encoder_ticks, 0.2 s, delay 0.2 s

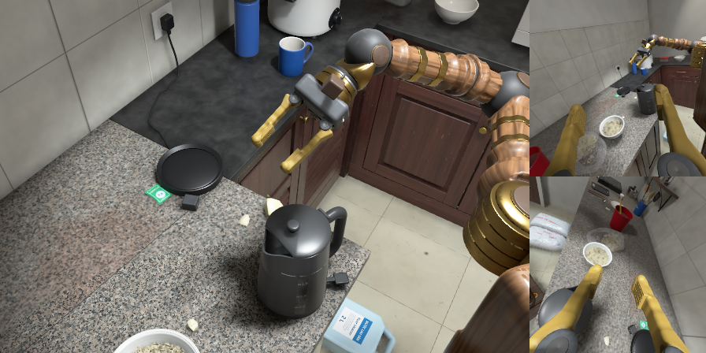R joints 101 126 104 127 -54 -56 136, 314 -457 384, 78 39 -49, 55 -80 23, 46. L joints 145 41 33 110 48 -52 64, 429 62 470, -2 -100 -7, -100 2 2, 100. Torso joints 427. Camera 460 76 921, -16 -66 -73, -98 21 2
3193,3482,3235,3488,1428,1411,3594,46,3701,2516,2426,3299,2589,1461,2780,100,427

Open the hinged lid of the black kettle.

3022,3414,3320,3536,1310,1192,3788,46,3701,2516,2426,3299,2589,1462,2781,100,427
